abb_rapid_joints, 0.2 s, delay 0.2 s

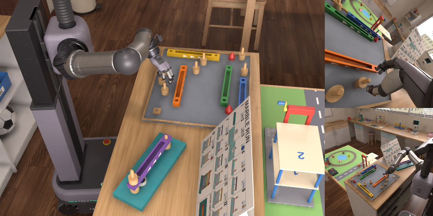R joints 115 32 67 125 -104 -97 136, 427 -72 917, 0 0 -100, 69 -73 0, 43, tips 13 12 105, 20 67 105, 5 67 105, -9 34 56. Torso joints 713. Base. Camera 422 -1283 1961, -1 70 -71, 100 -3 -3
MoveAbsJ [115.4,32.0,66.6,124.6,-103.8,-97.0,135.5], vmax, fine, tool0;
g_MoveTo 43.1;
Set_thumb [12.6,11.5,104.6];
Set_index [19.6,67.4,105.3];
Set_middle [5.0,67.0,105.2];
Set_ring [-8.6,34.0,55.7];
Set_torso [713.4];
Set_base [0.0,0.0,0.0];

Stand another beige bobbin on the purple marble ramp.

MoveAbsJ [114.7,31.6,66.0,124.6,-104.5,-96.4,136.2], vmax, fine, tool0;
g_MoveTo 43.2;
Set_thumb [12.4,11.6,104.6];
Set_index [19.3,67.1,104.9];
Set_middle [5.1,66.6,105.2];
Set_base [-0.2,0.2,0.0];
